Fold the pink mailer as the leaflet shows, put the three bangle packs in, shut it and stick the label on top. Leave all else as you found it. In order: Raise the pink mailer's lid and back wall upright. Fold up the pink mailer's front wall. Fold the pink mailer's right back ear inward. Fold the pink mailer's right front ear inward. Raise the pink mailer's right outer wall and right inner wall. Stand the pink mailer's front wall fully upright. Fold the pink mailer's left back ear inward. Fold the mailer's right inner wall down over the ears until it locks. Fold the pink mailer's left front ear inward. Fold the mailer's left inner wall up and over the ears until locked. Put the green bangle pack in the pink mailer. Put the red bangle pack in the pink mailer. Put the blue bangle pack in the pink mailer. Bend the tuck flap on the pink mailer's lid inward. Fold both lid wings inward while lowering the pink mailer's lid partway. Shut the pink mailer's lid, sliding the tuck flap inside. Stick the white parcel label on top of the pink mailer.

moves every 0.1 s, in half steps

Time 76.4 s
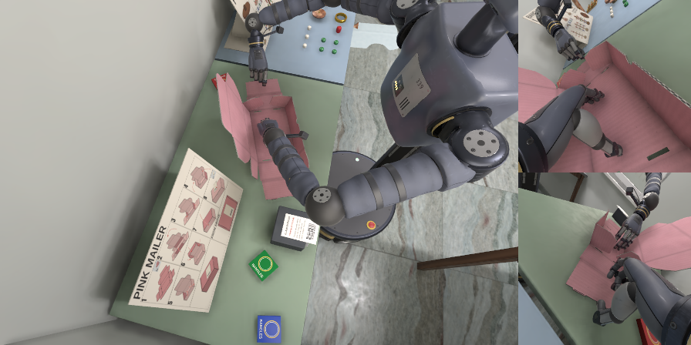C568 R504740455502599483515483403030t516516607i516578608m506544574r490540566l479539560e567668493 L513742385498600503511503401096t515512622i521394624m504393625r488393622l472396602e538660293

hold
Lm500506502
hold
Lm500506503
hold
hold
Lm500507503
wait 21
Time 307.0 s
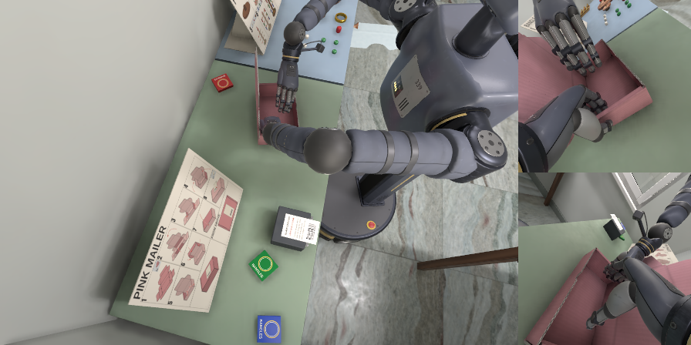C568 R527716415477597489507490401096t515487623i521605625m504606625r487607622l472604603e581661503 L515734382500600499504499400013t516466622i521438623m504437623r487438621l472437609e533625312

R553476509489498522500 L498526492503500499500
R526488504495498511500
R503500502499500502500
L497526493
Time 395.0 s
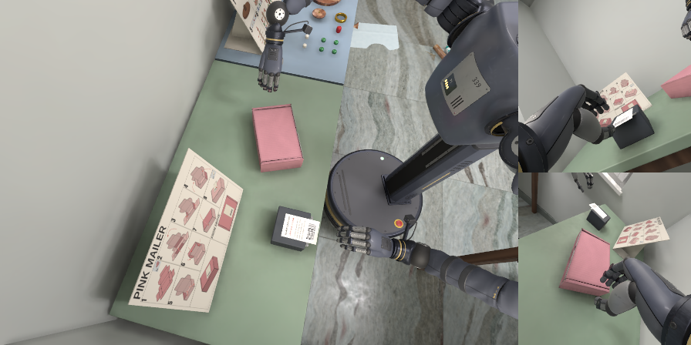C568 R515704421500600497485497401031t515524625i521570625m504570625r488571622l472572609e580627480 L565716287418554520552584488031t515476624i521430625m504430625r488430622l472427609e649649236

L500500500
hold
hold
hold
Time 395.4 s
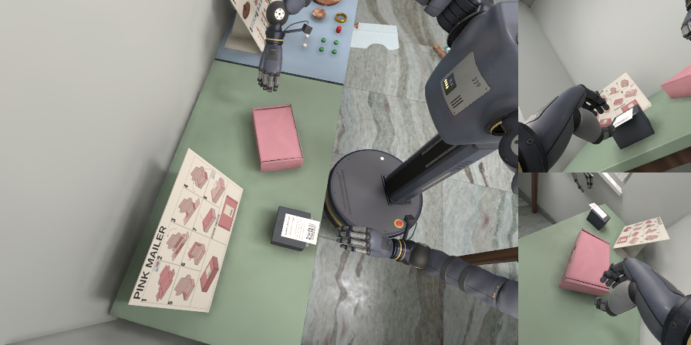C568 R514704421500600497485497401031t515524625i521570625m504570625r488571622l472572609e580627480 L565716287418554520552584488031t515476624i521430625m504430625r488430622l472427609e649649236

hold
L502498501
hold
R500500500
L500500500
hold
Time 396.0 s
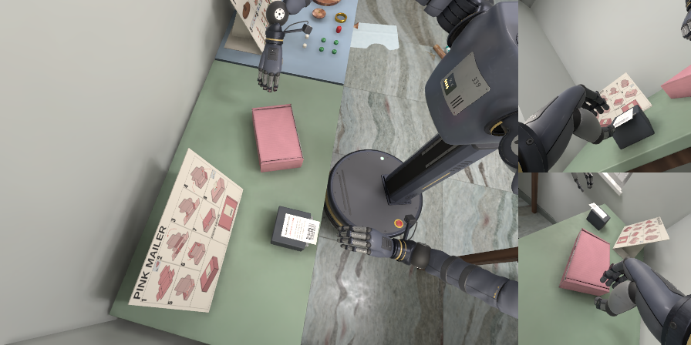C568 R514704421500600497485497401031t515524625i521570625m504570625r488571622l472572609e580627480 L566716287418554520552584488031t515476624i521430625m504430625r488430622l472427609e649649236

L495506501
L482522506
L473534507
L465538507499502502500e459534510
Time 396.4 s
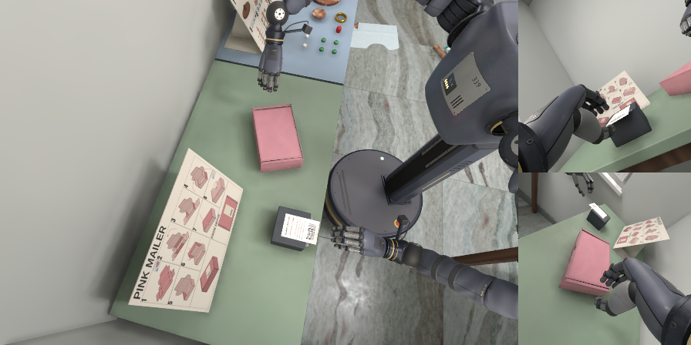C568 R514704421499600497485497401031t515524625i521570625m504570625r488571622l472572609e580627480 L562720288418554520552584488031t515476624i521430625m504430625r488430622l472427609e645653237

L463534508
L459524510
L458518512
L455512513500502500500
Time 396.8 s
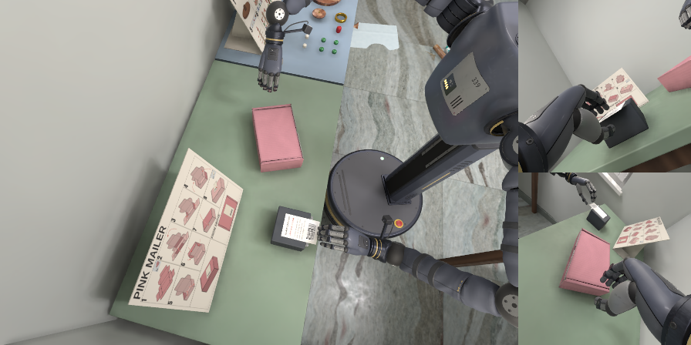C568 R514704421500600497485497401031t515524625i521570625m504570625r488571622l472572609e580627480 L553726290418553520551585487031t515476624i521430625m504430625r488430622l472427609e637659240

L461506511
L478502505
hold
hold
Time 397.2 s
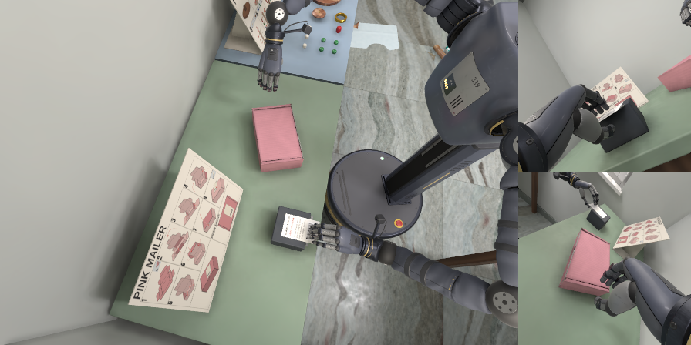C568 R514704421500600497485497401031t515524625i521570625m504570625r488571622l472572609e580627480 L548727291418553521551585487031t515476624i521430625m504430625r488430622l472427609e634661241

Lt500495500i500505500m500505500r500506500l500505500
hold
Li500505500m500505500r500506499l500505500
Lt500496500i500505500m500505500r500506499l500505500
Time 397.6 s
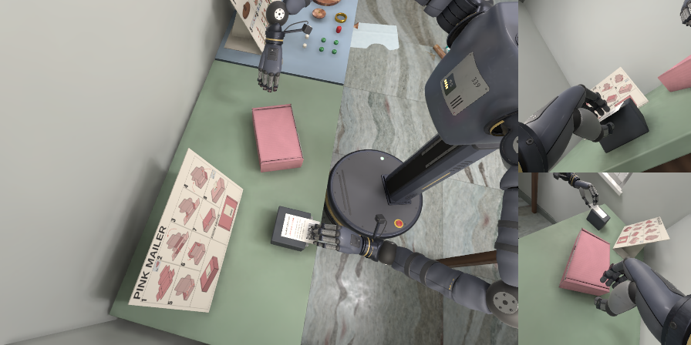C568 R514704421500600497485497401031t515524625i521570625m504570625r488571622l472572609e580627480 L548727291418553521551585487022t515472624i521435625m504435625r488436622l472432609e634661241

Lt500496500i500505500m500505500r500506500l500505500
Lt500496500i500505500m500505500l500506500
Lt500496500i500505500m500505500r500505500l500506500
Lt500496500i500505500m500505500r500505500l500506500
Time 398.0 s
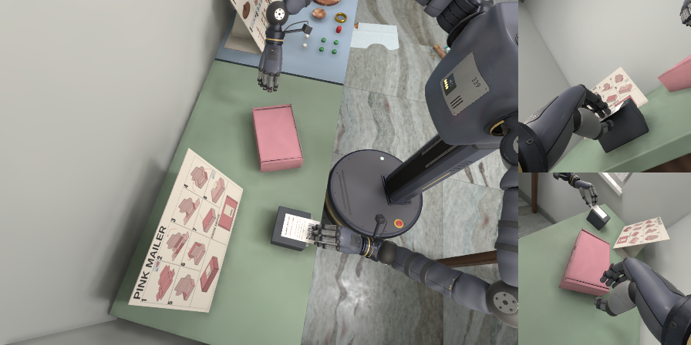C568 R514704421500600497485497401031t515524625i521570625m504570625r488571622l472572609e580627480 L548727291418553521551585487009t515466624i521442626m504442625r487443622l472440609e634661241

Lt500496500i500506500m500505500r500505500l501506500
Lt500496500i500501500m500500499r500505500l501506500
Lt500496500m500499499
Lt500496500i500499499r500501499
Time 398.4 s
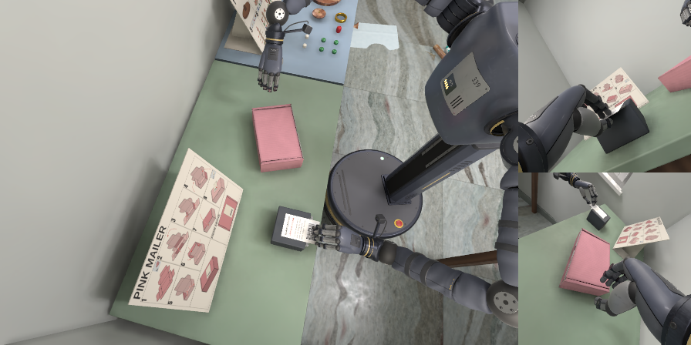C568 R514704421499600497485497401031t515524625i521570625m504570625r488571622l472572609e580627480 L548726291418553521551585487004t515462624i521443626m504443625r487447622l473447609e634661241

Lt500495500
Lt500497500i500502500r500502499l500499500
Lt500496498i500504499r501502499
Lm500501500
Lt500495498i499505499m500502500l500501500
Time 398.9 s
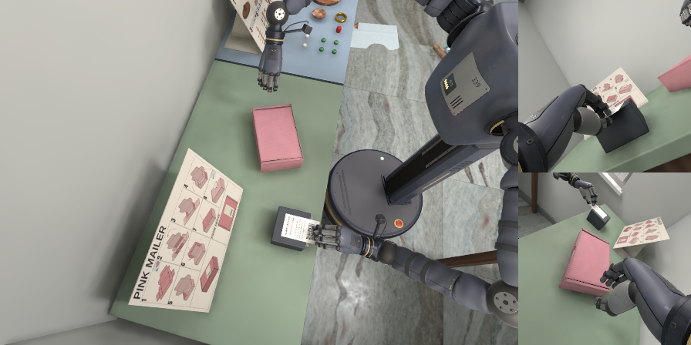C568 R514704421500600497485497401031t515524625i521570625m504570625r488571622l472572609e580627480 L548727291418553521551585487002t515461624i521444625m504442625r488446622l473446609e634661241

L499492502
L497468501r500501500
L495446501t501495499i500503499
L496438500
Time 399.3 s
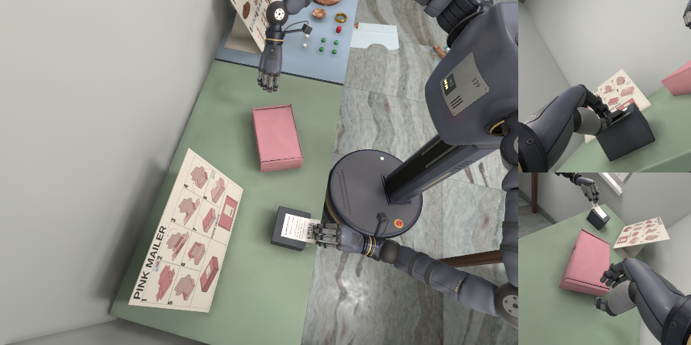C568 R514704421500600497485497401031t515524625i521570625m504570625r488571622l472572609e580627480 L547720291418553521551585487000t515459624i521446626m504444625r488447622l473447609e637658239

L501438498
L508440498i500502499r500501500
L516444496
L527448493t500498499
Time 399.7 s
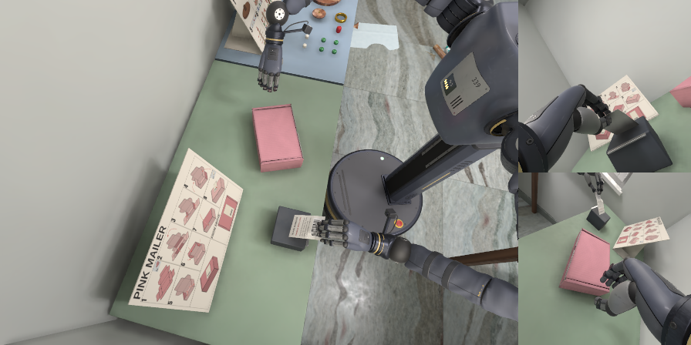C568 R514704421500600497485497401031t515524625i521570625m504570625r488571622l472572609e580627480 L549707291418553521551585487000t515458624i521446625m504444625r488448622l473448609e644650237

L524456510500498500500
L498474553500494500500
L475488588502490501500
L467492601502490501500e417552522
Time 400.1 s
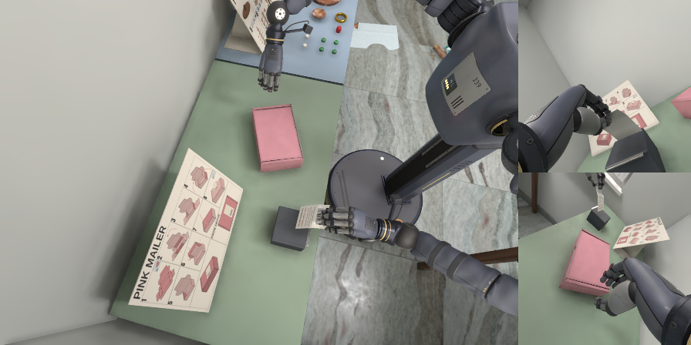C568 R515704421499600497485497401031t515524625i521570625m504570625r488571622l472572609e580627480 L549701300417553518552585489000t515458623i521446625m504444625r488448622l473448609e642651237

L468494602500488500500
L468490602498488499500
L471492602498488499500
L471492602500490500500e407560565
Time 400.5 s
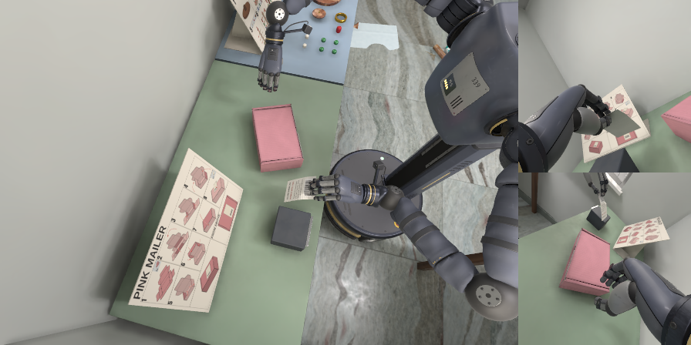C568 R514704421499600497485497401031t515524625i521570625m504570625r488571622l472572609e580627480 L542699323416553510553585494000t515458623i521446625m504444625r488448622l473448609e622664246

L468492602500490500500e407556577
L467492601500488500500e412554587
L469494601500488500500e420552597
L471496602499490502500e431548603
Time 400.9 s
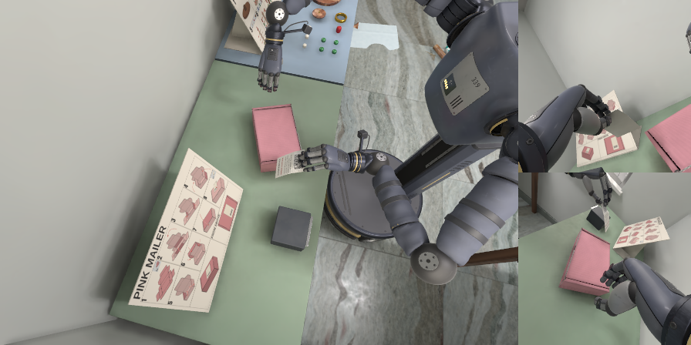C568 R514704421500600497485497401031t515524625i521570625m504570625r488571622l472572609e580627480 L534698345416553503553584499000t515458623i521446625m504444625r488448622l473448609e602676265

L470500603499490502500e440544611
L468506602500488500500t500499500m500502499r500501500e449538614
L469508601500488500500e459532618
L471508602500490500500e468526619
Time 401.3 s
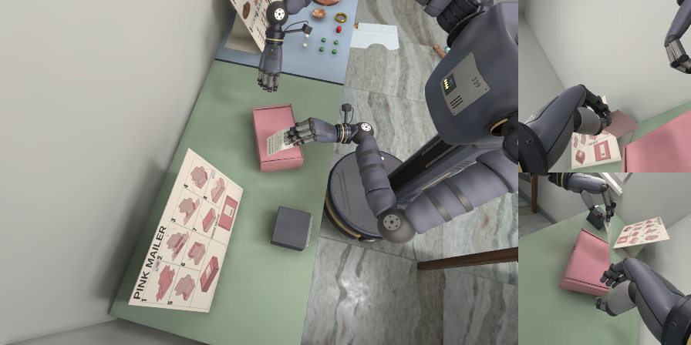C568 R514704421499600497485497401031t515524625i521570625m504570625r488571622l472572609e580627480 L527699367415553495553585503000t515459624i521446625m504445625r488448622l473448609e590685290

L470506603500490500500e474518620
L469508601500490500500m500500499r500501499e482512622
L474506585500492500500e492506603
L489502545t500498499e499502556
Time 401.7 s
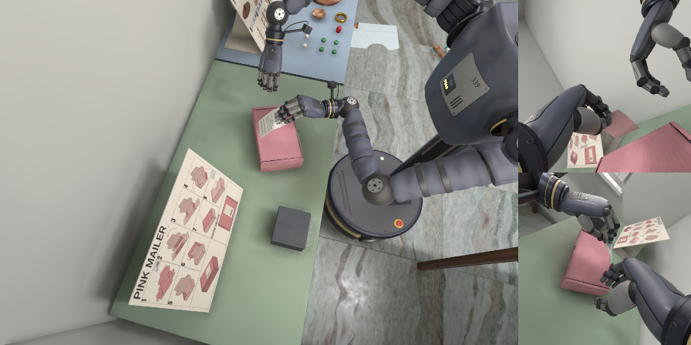C568 R514704421500600497485497401031t515524625i521570625m504570625r488571622l472572609e580627480 L520700388416553488553585507000t515459624i521446625m504444624r488449621l473448609e586688315

L498500511r500499500e501500514
L500500496502500501500m500500501
hold
hold
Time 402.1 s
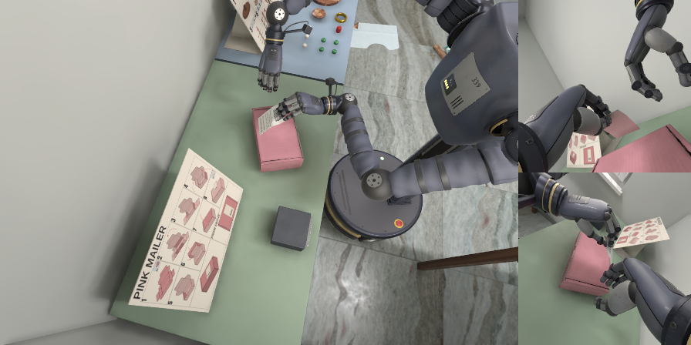C568 R514704421500600497485497401031t515524625i521570625m504570625r488571622l472572609e580627480 L520700389416553488552585508000t515459624i521446625m504444625r488449621l473448609e586688317

L502516504i500502499
L506530506
L516536505500502500500
R500502493500498500500 L522534502
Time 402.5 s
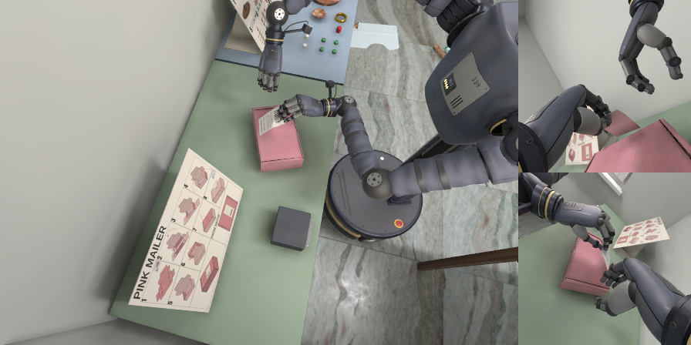C568 R514704421500600497485497401031t515524625i521570625m504570625r488571622l472572609e580627480 L521706390416553489552585507000t515459624i521446625m504444625r488448621l473448609e588691318

R500510465500494500500 L522536502
R498522433500490500500 L522536502e510512506
R496526418500488500500 L521536501
R497528416500488500500 L518538501
